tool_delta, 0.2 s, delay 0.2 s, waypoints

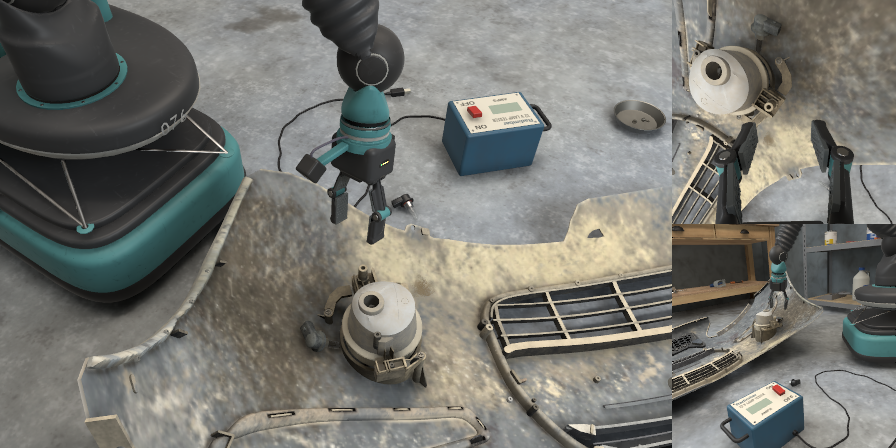R 22 592 528, -6 97 -24, -73 12 67, 56. Camera 855, -1 75 66, 100 1 0

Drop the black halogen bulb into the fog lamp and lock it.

R421535499508512469501
